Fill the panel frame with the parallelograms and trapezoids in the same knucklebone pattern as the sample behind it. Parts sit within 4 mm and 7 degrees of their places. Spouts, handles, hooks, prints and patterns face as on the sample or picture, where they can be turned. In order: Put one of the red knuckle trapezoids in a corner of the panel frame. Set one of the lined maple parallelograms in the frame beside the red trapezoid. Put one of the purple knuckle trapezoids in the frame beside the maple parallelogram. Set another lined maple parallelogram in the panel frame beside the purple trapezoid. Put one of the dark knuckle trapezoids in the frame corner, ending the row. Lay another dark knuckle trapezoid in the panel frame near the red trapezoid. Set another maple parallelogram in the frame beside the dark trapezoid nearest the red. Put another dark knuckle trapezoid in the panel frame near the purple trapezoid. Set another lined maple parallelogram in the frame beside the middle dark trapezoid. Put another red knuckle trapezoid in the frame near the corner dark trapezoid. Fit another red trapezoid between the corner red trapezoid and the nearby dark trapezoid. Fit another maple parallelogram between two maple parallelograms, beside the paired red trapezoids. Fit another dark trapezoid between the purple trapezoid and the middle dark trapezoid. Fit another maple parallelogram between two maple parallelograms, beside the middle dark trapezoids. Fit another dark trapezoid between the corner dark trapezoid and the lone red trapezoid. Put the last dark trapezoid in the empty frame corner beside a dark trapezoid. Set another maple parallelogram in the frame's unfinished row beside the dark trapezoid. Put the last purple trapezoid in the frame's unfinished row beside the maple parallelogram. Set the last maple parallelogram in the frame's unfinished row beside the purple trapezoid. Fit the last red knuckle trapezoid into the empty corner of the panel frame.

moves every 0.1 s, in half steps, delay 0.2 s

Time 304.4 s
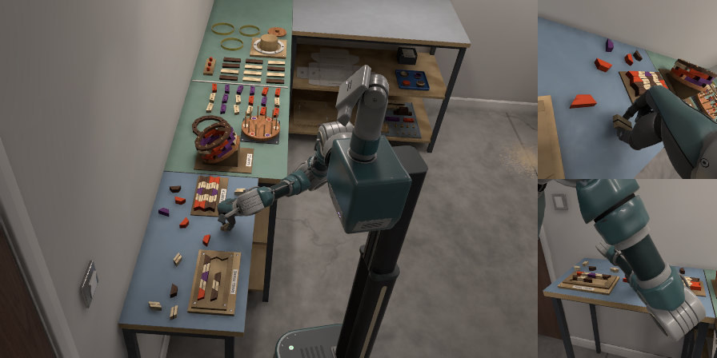C542 R482845571498600503433497574006t515530624i516559626m506544571r490540562l479540556e559813608

R496478422500462500500m500500497l500500498e468500490
R495492408500458500500m500500497r500501497l500500498e468506478
R495500400500456500500e468508472
R495500400500456500500m500500497r500501498l500501498e468508470
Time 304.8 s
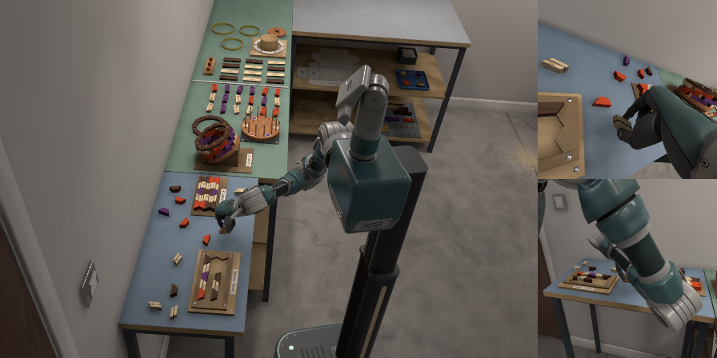C542 R481839559498600502419497558007t515530625i516559626m506544567r490540559l479540554e553813607

R495502402498456500500e468508470
R495506404498458500500m500501497r499501498e470506472
R497512412498460500500
R496514424500462500500
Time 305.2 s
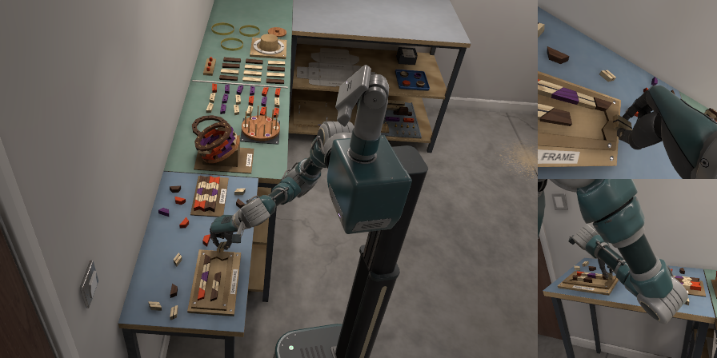C542 R480839539497600502405497531007t515530625i516559626m506544564r490541557l479541552e546815601

R498514444498468500500
R500510464498476500500
R500504484
R502500494
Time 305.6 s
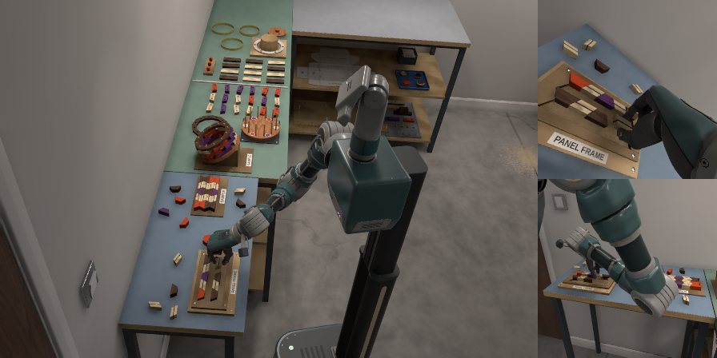C542 R479842525497600501400497507007t515530625i516559626m506545563r490542556l478541551e541815596

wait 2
R500502498500502500500
R498506498500504498500
R498512500
R500518500500502498500
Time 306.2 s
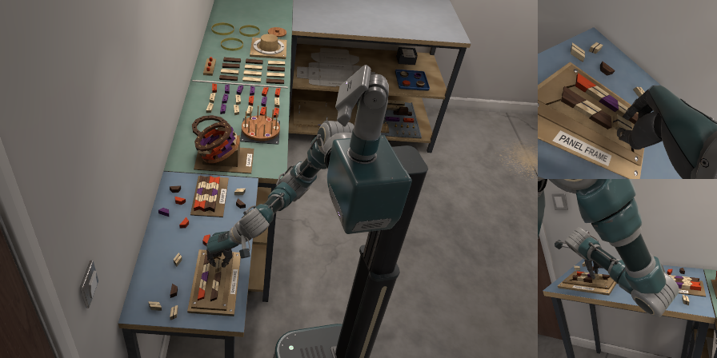C542 R479842524497600500400497504007t515530625i516559626m506545563r490542556l478541551e541815596

R502520498
R504518496
R504512496
R504506496
